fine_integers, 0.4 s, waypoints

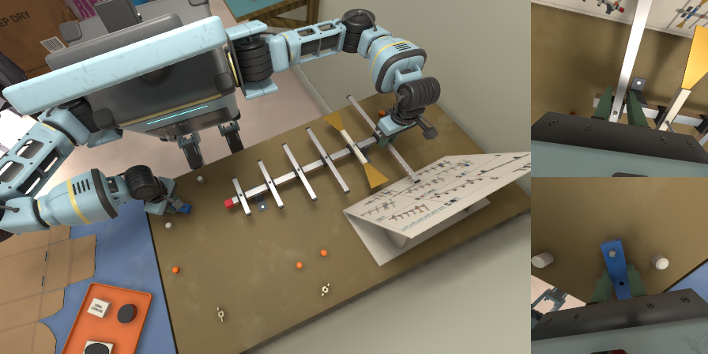R 313 -143 22, 0 0 -100, 86 -52 0, 27. L 357 590 92, 1 0 -100, 11 -99 0, 25. Base. Camera 664 148 779, -42 4 -91, 29 95 -9
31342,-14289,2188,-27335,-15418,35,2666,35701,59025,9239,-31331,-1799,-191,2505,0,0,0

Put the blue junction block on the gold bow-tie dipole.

31393,-14288,4188,-27402,-15299,32,0,35714,58874,11242,-31332,-1799,-193,2505,1,8,0
